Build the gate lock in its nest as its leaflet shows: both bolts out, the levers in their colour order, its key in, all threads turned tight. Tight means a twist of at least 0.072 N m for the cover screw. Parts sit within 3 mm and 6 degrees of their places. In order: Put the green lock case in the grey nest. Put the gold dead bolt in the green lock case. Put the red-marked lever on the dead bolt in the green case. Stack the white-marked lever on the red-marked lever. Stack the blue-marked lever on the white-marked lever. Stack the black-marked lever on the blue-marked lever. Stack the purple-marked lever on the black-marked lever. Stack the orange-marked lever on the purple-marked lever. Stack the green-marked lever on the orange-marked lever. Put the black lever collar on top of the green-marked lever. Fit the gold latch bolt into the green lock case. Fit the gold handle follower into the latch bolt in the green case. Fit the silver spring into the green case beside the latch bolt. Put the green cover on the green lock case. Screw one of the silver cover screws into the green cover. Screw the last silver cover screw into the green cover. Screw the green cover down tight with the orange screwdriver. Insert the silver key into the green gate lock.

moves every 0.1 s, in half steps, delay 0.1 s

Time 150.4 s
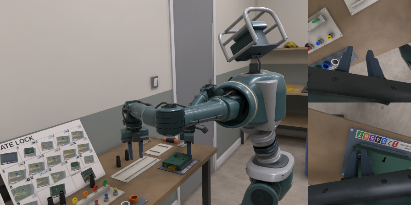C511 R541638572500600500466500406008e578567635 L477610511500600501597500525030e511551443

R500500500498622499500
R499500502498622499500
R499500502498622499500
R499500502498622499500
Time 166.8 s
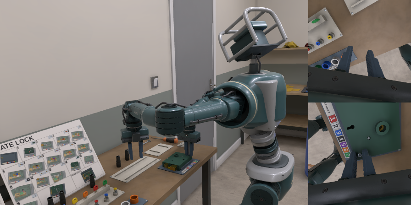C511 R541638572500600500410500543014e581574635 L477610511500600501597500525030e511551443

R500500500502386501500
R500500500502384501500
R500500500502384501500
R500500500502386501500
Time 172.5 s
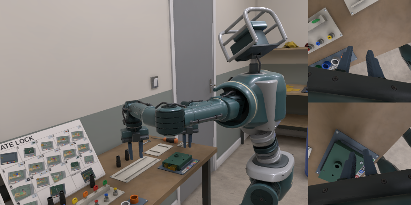C511 R540630587500600501592500538017e592583642 L477610511500600501597500525030e511551443

R494500590502398501500
R493500592502398499500
R492498589502398499500
R492498589502398501500
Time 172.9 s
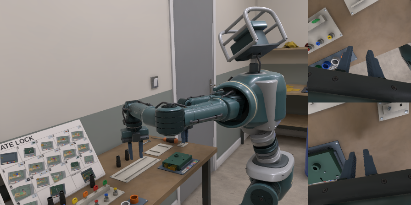C511 R538630605500600500543500590017e600577650 L477610511500600501597500525030e511550443

R495502588502398501500
R494506581502398501500
R495520565502416501500e517486513
R496540545502450501500
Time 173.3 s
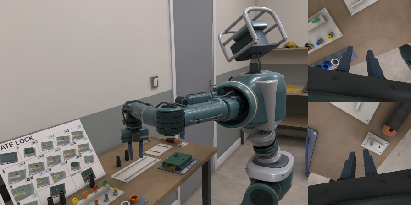C511 R537631623500600500472500596017e606573654 L477610511500600501597500525030e511551443

R497542524502480501500
R499524510
hold
R500500500500500500500
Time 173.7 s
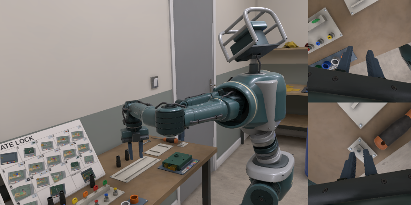C511 R536638628500600500458500591017e606574654 L477610511500600501597500525030e511551443

hold
hold
R501502498
R499506496
R499512498
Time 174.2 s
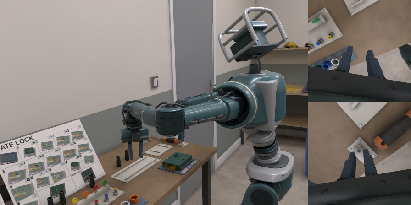C511 R536638628500600500458500591017e606575654 L477610511500600501597500525030e511551443

R498516499
R500516500
R500512500
R500506500
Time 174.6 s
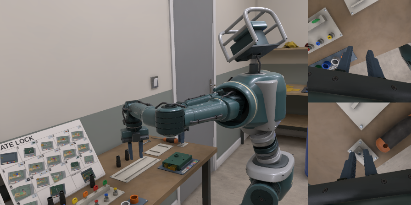C511 R536641627500600500458500591017e606576653 L477610511500600501597500525030e511551443

hold
hold
R500500500500500500490
hold
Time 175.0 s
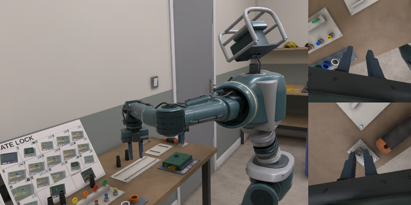C511 R536642627500600500458500591015e606576653 L477610511500600501597500525030e511551443

hold
hold
R500498500
R500486500500500500497
R500472500
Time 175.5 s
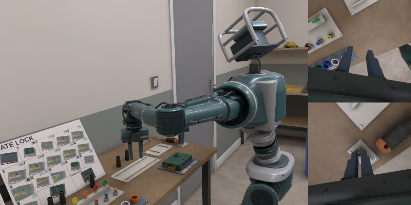C511 R536641627500600500458500591008e606576653 L477610511500600501597500525030e511551443

R500464500
R501462496500496500500
R496454484500484500500
R493448467500464500500
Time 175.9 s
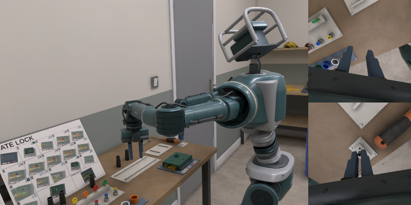C511 R536634627500600500456500590007e606573654 L477610511500600501597500525030e511551443

R486462446501432498500
R480482430502404499500e457482482
R478496423502392501500e447486473
R477500419500388500500e448492469
